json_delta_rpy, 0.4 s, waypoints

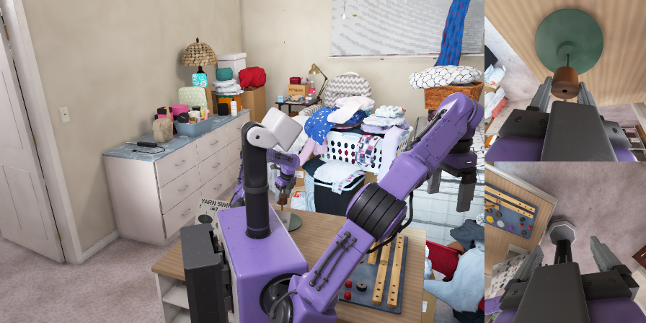R 497 -132 1339, 0 0 -100, 0 -100 0, 94. L 352 780 948, -12 27 -96, -92 -39 0, 51. Base. Camera -139 -860 1770, 17 92 -34, 98 -20 -6

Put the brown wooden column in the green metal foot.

{"right": {"position": {"x": 0.0, "y": 0.0, "z": -0.1}}, "left": {"position": {"x": 0.6, "y": -2.8, "z": -12.9}, "rotation": {"roll": 0.0, "pitch": -0.1, "yaw": 0.0}, "grip": 0.40}}
